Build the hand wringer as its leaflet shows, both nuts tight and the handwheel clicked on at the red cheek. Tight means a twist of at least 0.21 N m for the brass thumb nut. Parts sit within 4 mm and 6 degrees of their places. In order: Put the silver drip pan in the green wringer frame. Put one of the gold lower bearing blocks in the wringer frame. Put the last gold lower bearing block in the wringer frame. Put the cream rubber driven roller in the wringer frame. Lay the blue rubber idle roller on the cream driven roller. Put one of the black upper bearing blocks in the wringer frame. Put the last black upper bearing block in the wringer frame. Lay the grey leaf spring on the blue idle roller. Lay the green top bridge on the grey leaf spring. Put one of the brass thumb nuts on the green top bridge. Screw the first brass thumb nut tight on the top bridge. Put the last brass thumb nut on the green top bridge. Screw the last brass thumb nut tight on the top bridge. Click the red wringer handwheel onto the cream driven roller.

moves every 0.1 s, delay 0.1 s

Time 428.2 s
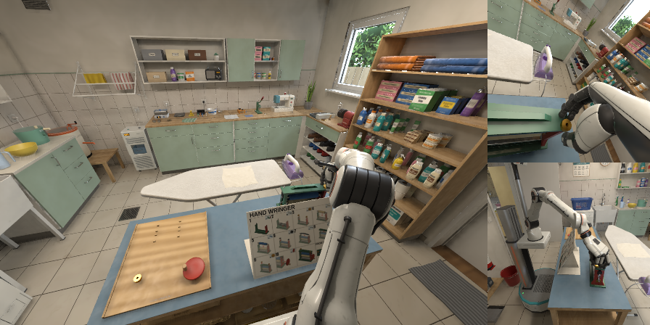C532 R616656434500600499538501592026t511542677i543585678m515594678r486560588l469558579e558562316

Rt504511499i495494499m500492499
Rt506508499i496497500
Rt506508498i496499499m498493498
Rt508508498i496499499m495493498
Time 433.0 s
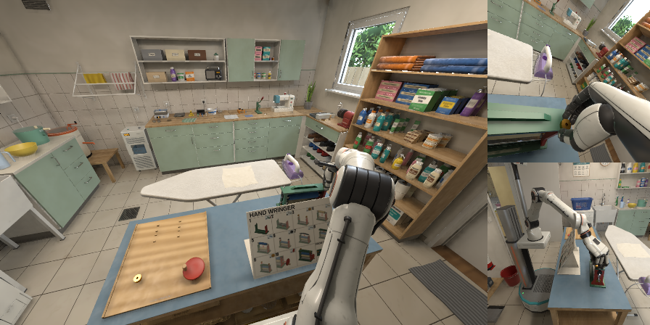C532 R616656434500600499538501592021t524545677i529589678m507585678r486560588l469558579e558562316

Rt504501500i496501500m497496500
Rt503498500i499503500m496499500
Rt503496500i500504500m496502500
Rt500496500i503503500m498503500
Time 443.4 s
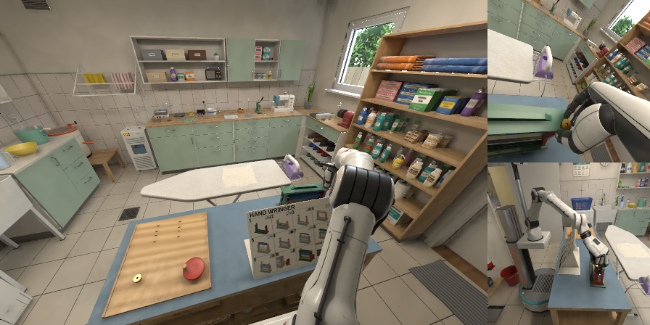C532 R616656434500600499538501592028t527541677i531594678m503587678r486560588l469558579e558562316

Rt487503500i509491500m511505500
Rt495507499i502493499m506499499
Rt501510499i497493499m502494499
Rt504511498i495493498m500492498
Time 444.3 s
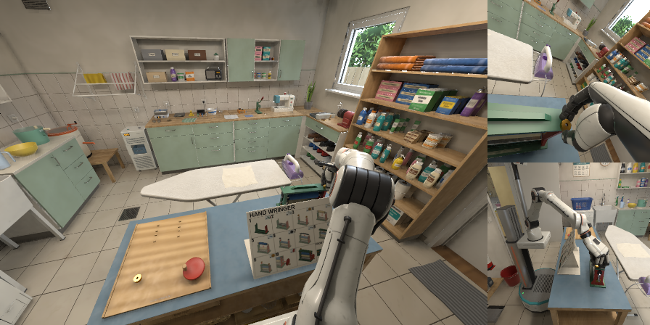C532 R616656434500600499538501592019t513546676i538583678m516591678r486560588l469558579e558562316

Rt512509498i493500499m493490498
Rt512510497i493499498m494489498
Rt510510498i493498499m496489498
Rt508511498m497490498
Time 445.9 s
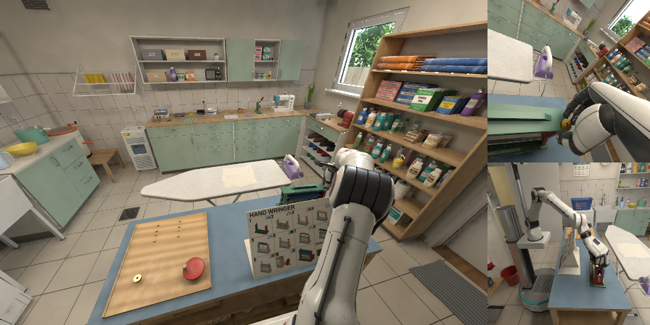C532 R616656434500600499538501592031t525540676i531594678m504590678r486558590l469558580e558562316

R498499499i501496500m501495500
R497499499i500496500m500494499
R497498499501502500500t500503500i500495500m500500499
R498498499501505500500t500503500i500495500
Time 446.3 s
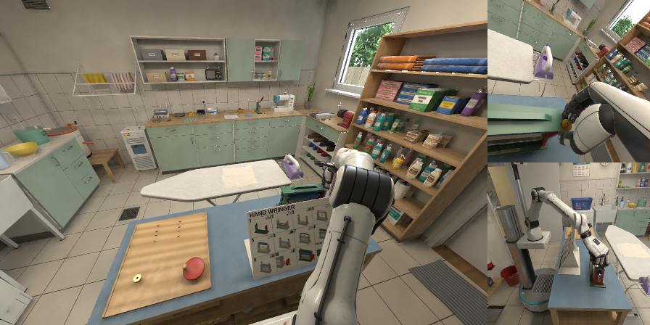C532 R616656434500600499538501592026t521542676i534591678m509589678r486557594l470555585e558562316

R498498499500510500500i500495500
R498499499500513500500t500498500i500495500
R498499499500515499500t501507499i499496499m500496499r500500499l501500499
R498499498499516499500t502520494i498492497m500489496r500500496l501501497
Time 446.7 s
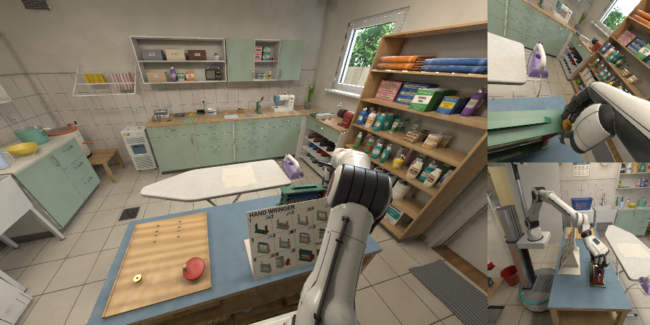C532 R616656434500600500550500586023t521543676i534586678m509590678r486557594l470555585e556561316

R498499498499516500500t503532489i497486494m499484493l501501496
R499499499500516500500t504531488i497485494m499483492r500500496l501501496
R500499498500515499500t505531488i497484494m499481492r500500496l501501496
R500498498500514499500t505529489i498486495r500500496
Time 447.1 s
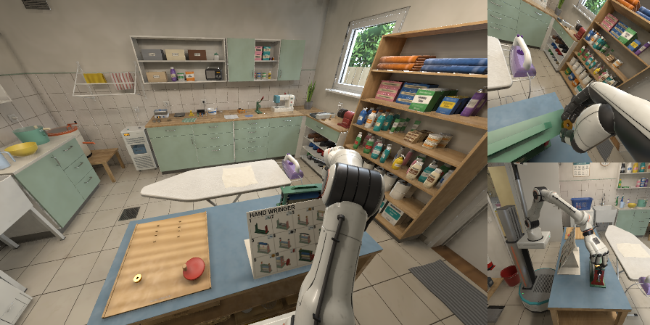C532 R615656435499600500569500572018t520547675i533583677m509590678r486557590l470556581e554561317

R500498498499514499500t505528491i498487496r500501496l500501497
R500498497499515499500t506530489m498480492r500501496l500501497
R500499497499515500500r499501496l500501497
R500499497499514500500i497488495r499501496l500501497
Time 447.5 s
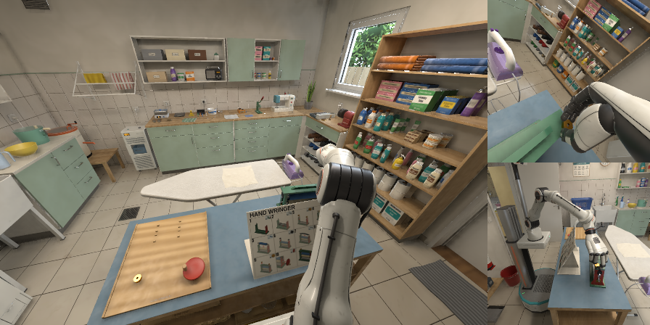C532 R615656435500600500583499556017t519548676i534582677m509591678r486558585l470558576e552563320

R500499497499514500500m499479491l500501497
R500499496499514500500
R500499496500511500500t508530489r500502498l500501499
R500499495499507500500
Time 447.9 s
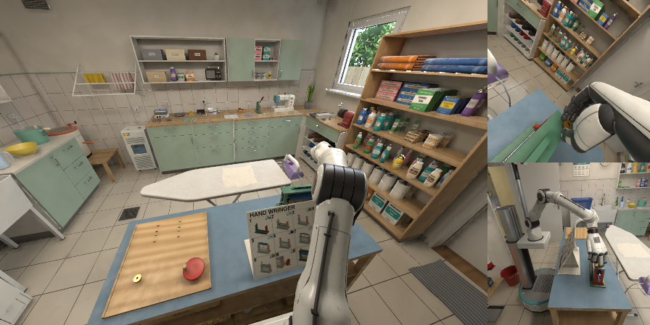C532 R615656435500600500592500539017t518548675i534581677m509591678r486558581l469559573e551565323

R500499495499506500500
R499498498500500500500
R499498498
hold
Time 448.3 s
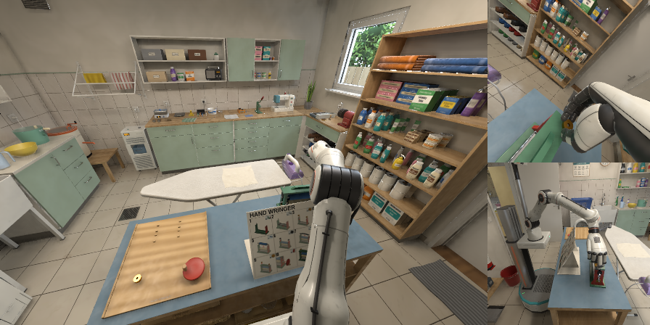C532 R615656435501600500594499534017t518548675i534581677m509591678r486560580l469560572e551566324

hold
Rt510530489i498490496m499478490r499501500
R499499499500500500500
hold
hold
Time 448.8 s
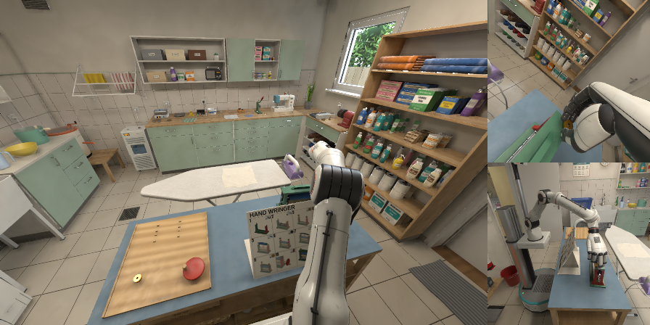C532 R615656436501600500593499536017t519548676i534581677m509591678r485561580l469560572e551566324

hold
Rt509529490m499479491
Rt504514496i499496498m499490496
Rt500499500i500501500m500499500
Rm500501500
Rt501499500i500502500m500501500
R499499498t501499500i500502500m500502500r501500500l499500500
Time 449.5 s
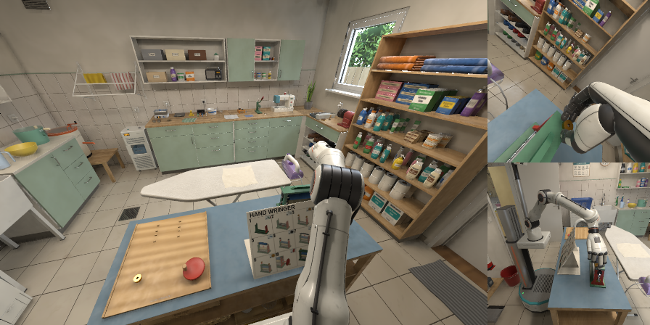C532 R615656436501600500593499536021t518545676i534582677m509593679r485561580l469560572e551566324

Rt501497500i500503500m500503500
Rt500496500i500504500m500503499
Ri500504500
Rt500499500i500502500m500499500r499500500l501500500
Rt501499500i500504501m500497500r499499502l501500502
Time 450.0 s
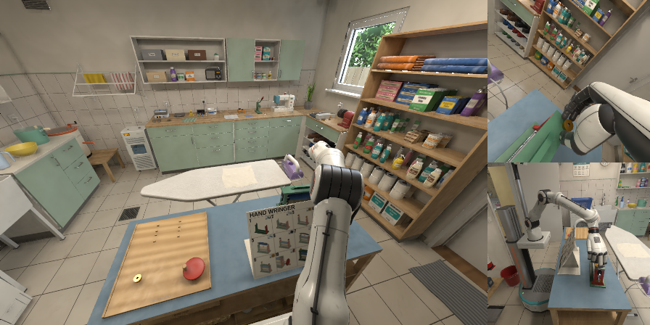C532 R615656435501600500593499536028t519542676i534587677m509596678r486561580l467560572e551566324

Rt502499501i500504501r500497509l501498504
Ri500504501r500499507l502497508
Rr500499504
Rm500499500r500500503l501499505
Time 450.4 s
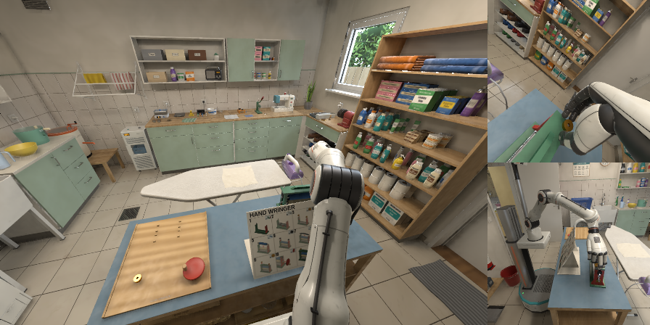C532 R615656435501600500593499536030t520541676i534591677m509594678r486558585l468558576e551566324

hold
R499492499t500499500i500501500r500500503l500500502
R499481498t501499500r500500503l500500502
R492474497501499500500i500501500m500499499r500500503
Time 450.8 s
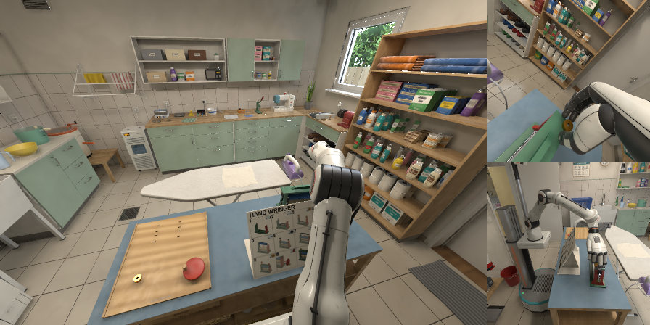C532 R615656435501600500593499536031t521540677i534592678m509594678r486558590l469556582e551566324

R480474496500496500500l501499501
R463480493500490500500r500499502l501499501
R449488490500485500500m500501500
R441494486500483500500
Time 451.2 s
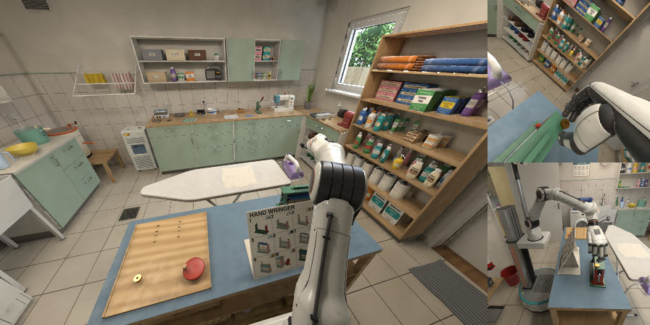C532 R607646434501600501591499542032t521540677i534593678m509593677r486558593l470556584e546560319

R439497483499484500500
R439499482499485501500
R438500481500486501500
R439501480500487501500
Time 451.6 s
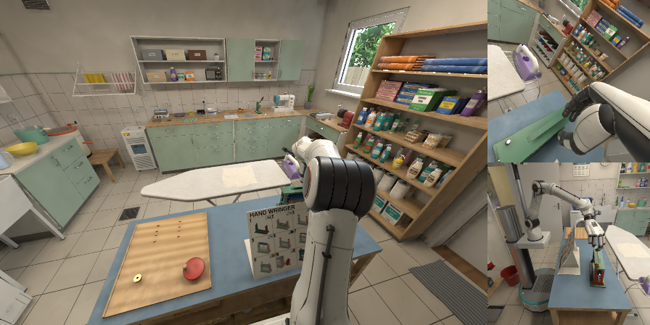C532 R581644428502600501578498563032t521540677i534593678m509594678r486557594l470555584e537550306

R439502479499488502500
R439503478499488502500
R441504478499488501500
R441504477499488501500
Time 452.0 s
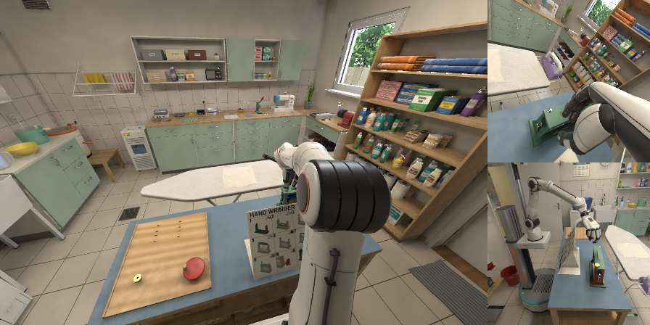C532 R555645419502600502564498576032t521540677i534593678m509594678r486557594l470555584e530544294

R440504477499489502500
R441504477499489502500
R442505477499489502500
R442506476499489501500
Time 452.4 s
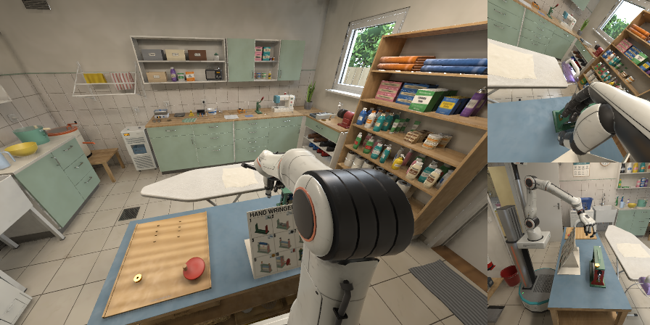C532 R529647410502600502550498586032t521540677i534593678m509594678r486557594l470555584e527541284

R441506475499489501500
R441506475499489502500
R442506475499489502500
R442507474499489501500
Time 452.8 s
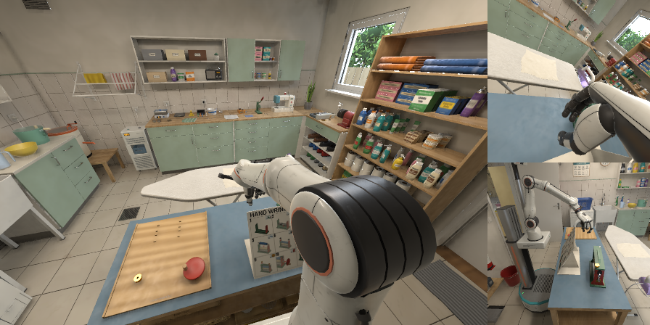C532 R504650399502600502536498593032t521540677i534593678m509594678r486557594l470555584e525540277

R442507473499490501500
R443508473498490502500
R443508473498489502500
R443509473499489501500
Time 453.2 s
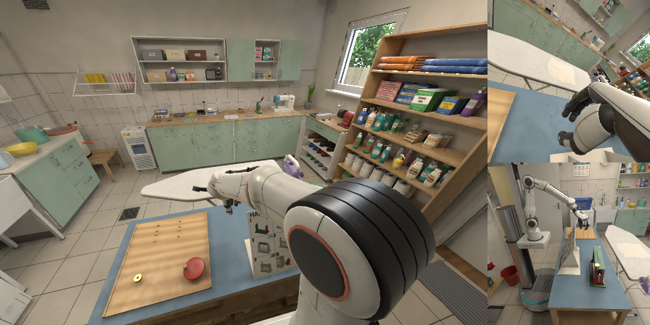C532 R479653388502600502521498598032t521540677i534593678m509594678r486557594l470555584e523540275

R444509472499489501500
R444509471499488502500
R444510471499488502500
R445510471499489502500
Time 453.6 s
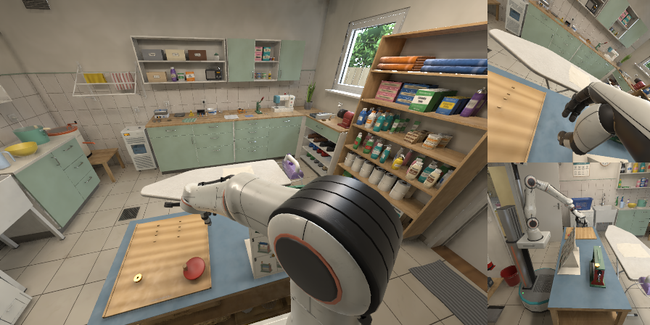C532 R455657376502600501504499600032t521540677i534593678m509594678r486557594l470555584e518541276

R445511471499489501500
R445511470499488501500
R446513469499487502500
R446514469499487502500
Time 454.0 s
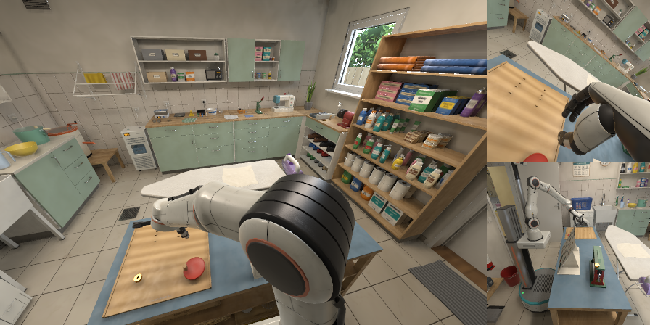C532 R434661365502600501490499599032t521540677i534593678m509594678r486557594l470555584e510542279

R447515469499487501500
R449516468499486501500
R450517467499485502500
R455518470499485502500
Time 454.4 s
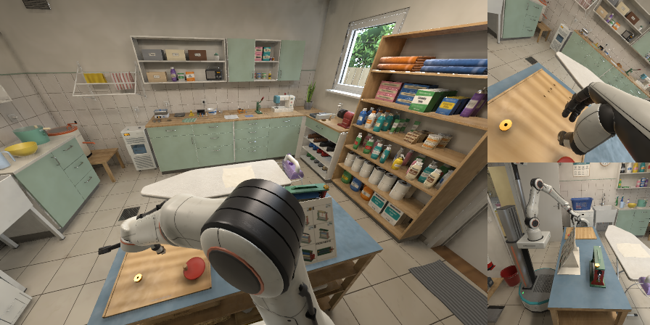C532 R408668349502600501468500595032t521540677i534593678m509594678r486557594l470555584e499546281

R461520472499485502500
R469521477500487502500
R477521482500491502500
R486521488499495501500
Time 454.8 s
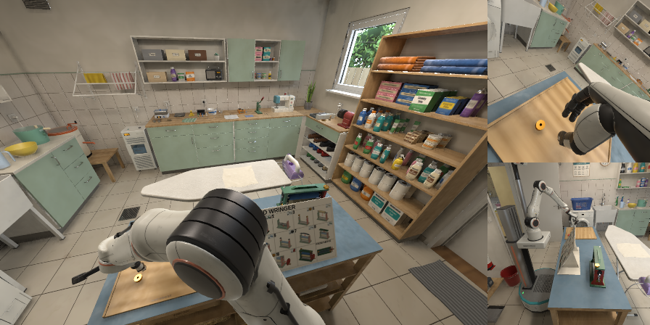C532 R391677337501600501449500586032t522540677i534593678m509594678r486557594l470555584e489550281

R493519494
R498512498
hold
R501500500
